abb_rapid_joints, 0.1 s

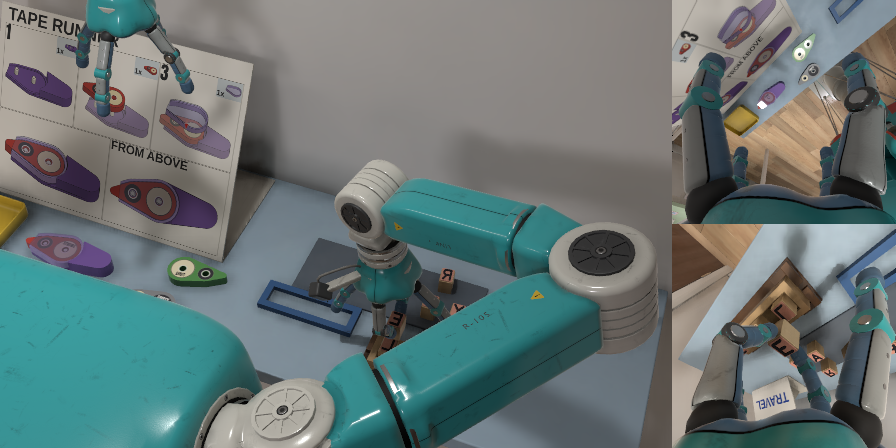R joints 89 68 -88 124 -90 84 -104, 383 -269 889, 0 -17 -99, 100 -3 1, 22, tips 0 -18 123, 82 0 119, 0 18 123, -82 0 119. L joints 121 46 -84 83 -57 97 -27, 450 105 1140, 0 0 -100, 0 -100 0, 126, tips 0 73 123, 73 0 123, 0 -73 123, -73 0 123. Torso joints 388. Camera -290 -435 1809, 64 24 -73, 35 -94 0
T_ROB_R: MoveAbsJ [89.4,67.7,-88.0,123.7,-89.9,83.6,-104.4], vmax, fine, tool0;
T_ROB_R: g_MoveTo 22.3;
T_ROB_R: Set_thumb [0.0,-17.6,122.7];
T_ROB_R: Set_index [82.1,0.0,118.8];
T_ROB_R: Set_middle [0.0,18.1,122.9];
T_ROB_R: Set_ring [-82.2,0.0,118.8];
T_ROB_L: MoveAbsJ [121.5,46.1,-83.9,83.0,-57.4,96.7,-26.8], vmax, fine, tool0;
T_ROB_L: g_MoveTo 126.1;
T_ROB_L: Set_thumb [0.0,72.7,123.1];
T_ROB_L: Set_index [72.8,0.0,123.1];
T_ROB_L: Set_middle [0.0,-72.8,123.1];
T_ROB_L: Set_ring [-72.8,0.0,123.1];
Set_torso [387.5];

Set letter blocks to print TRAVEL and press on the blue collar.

T_ROB_R: MoveAbsJ [89.1,71.0,-90.6,126.2,-91.3,81.4,-104.9], vmax, fine, tool0;
T_ROB_R: g_MoveTo 7.4;
T_ROB_R: Set_thumb [0.0,-14.2,121.2];
T_ROB_R: Set_index [82.9,0.0,118.3];
T_ROB_R: Set_middle [0.0,11.4,120.2];
T_ROB_R: Set_ring [-82.9,0.0,118.3];
T_ROB_L: MoveAbsJ [121.4,46.1,-84.0,83.1,-57.4,96.7,-26.8], vmax, fine, tool0;
